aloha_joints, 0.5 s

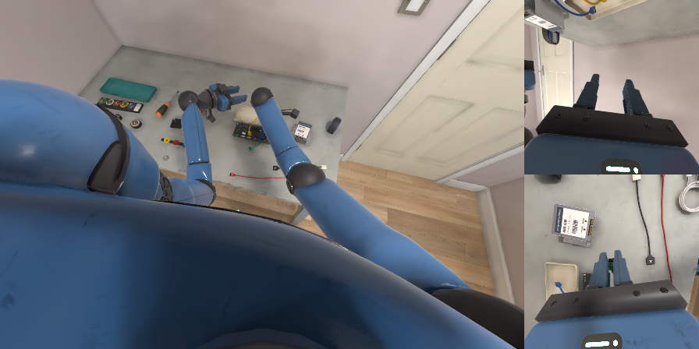R joints -43 47 48 -24 -103 -71, 560 107 121, 14 -40 -91, -94 -34 0, 13. L joints 31 13 100 56 -74 -63, 624 333 214, 81 -44 -39, 52 85 11, 44. Torso joints 676. Camera 85 22 797, 37 14 -92, 37 -93 0
[0.536, 0.220, 1.747, 0.972, -1.285, -1.091, 0.47, -0.744, 0.814, 0.830, -0.414, -1.805, -1.240, 0.14, 0.676]

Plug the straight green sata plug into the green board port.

[0.602, 0.180, 1.812, 1.077, -1.465, -1.615, 0.40, -0.771, 0.726, 1.184, -0.276, -1.825, -1.501, 0.00, 0.676]
